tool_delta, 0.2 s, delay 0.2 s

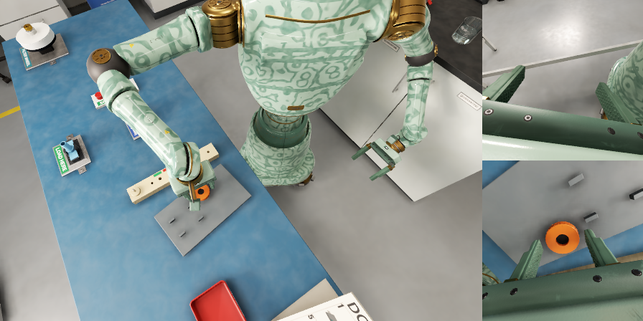R -142 685 241, 1 100 1, -89 1 -45, 65. L 470 903 411, -74 53 -41, -28 32 91, 110. Base. Camera 1570, -3 90 44, 100 3 0

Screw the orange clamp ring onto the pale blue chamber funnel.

R499499512500500500500 L500500500 B500500500
